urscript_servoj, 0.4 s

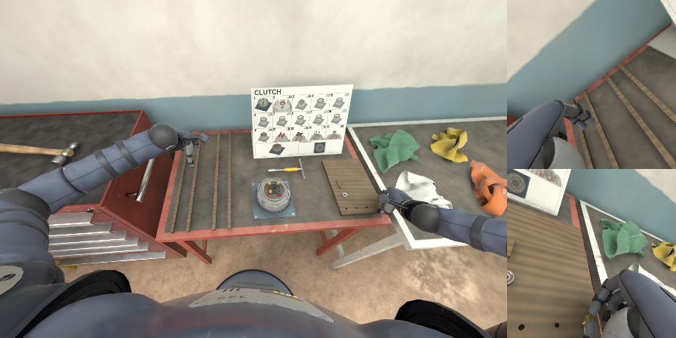R joints 70 79 -119 105 5 -35 110, 451 -445 830, 10 6 -99, 93 -36 7, 0, tips 17 34 106, 19 56 108, 6 43 68, -10 41 61, -22 41 55. L joints 45 54 -59 106 33 -68 60, 561 276 928, 0 0 -100, -99 -15 0, 84, tips 15 3 125, 24 -97 126, 6 -97 125, -10 -40 66, -22 -39 60. Torso joints 774. Base. Camera 123 5 1475, 58 5 -82, 8 -100 0
servoj([1.2278, 1.3754, -2.0729, 1.8360, 0.0803, -0.6047, 1.9232]) # right
rq_move(254) # right
set_thumb([0.017, 0.034, 0.106]) # right
set_index([0.019, 0.056, 0.108]) # right
set_middle([0.006, 0.043, 0.068]) # right
set_ring([-0.010, 0.041, 0.061]) # right
set_little([-0.022, 0.041, 0.055]) # right
servoj([0.7779, 0.9461, -1.0247, 1.8526, 0.5764, -1.1946, 1.0388]) # left
rq_move(31) # left
set_thumb([0.015, 0.003, 0.125]) # left
set_index([0.024, -0.097, 0.126]) # left
set_middle([0.006, -0.097, 0.125]) # left
set_ring([-0.010, -0.040, 0.066]) # left
set_little([-0.022, -0.039, 0.060]) # left
set_torso([0.774])
set_base([0.000, 0.000, 0.0000])

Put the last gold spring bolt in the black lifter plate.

servoj([1.3284, 1.4322, -2.0194, 2.0592, 0.2643, -0.7919, 1.7434]) # right
rq_move(255) # right
set_thumb([0.018, 0.037, 0.105]) # right
set_index([0.020, 0.052, 0.107]) # right
set_little([-0.021, 0.041, 0.055]) # right
rq_move(32) # left
set_thumb([0.015, 0.002, 0.125]) # left
set_index([0.024, -0.096, 0.126]) # left
set_little([-0.022, -0.039, 0.059]) # left
set_base([0.000, 0.000, -0.0002])
